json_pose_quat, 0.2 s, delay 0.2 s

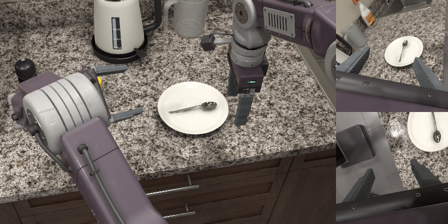R 492 -59 209, 0 0 -100, 99 -10 0, 78. L 578 173 212, 47 -76 -44, -81 -19 -55, 93. Camera -134 248 946, 64 -15 -75, -21 -98 2
{"right": {"position": [0.492, -0.059, 0.209], "rotation": [0.002, 0.743, 0.670, 0.000], "gripper": 0.078}, "left": {"position": [0.578, 0.173, 0.212], "rotation": [0.095, 0.568, -0.628, 0.523], "gripper": 0.093}}

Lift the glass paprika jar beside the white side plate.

{"right": {"position": [0.492, -0.047, 0.195], "rotation": [0.002, 0.884, 0.467, -0.003], "gripper": 0.072}, "left": {"position": [0.631, 0.217, 0.169], "rotation": [0.118, 0.695, -0.401, 0.584], "gripper": 0.087}}
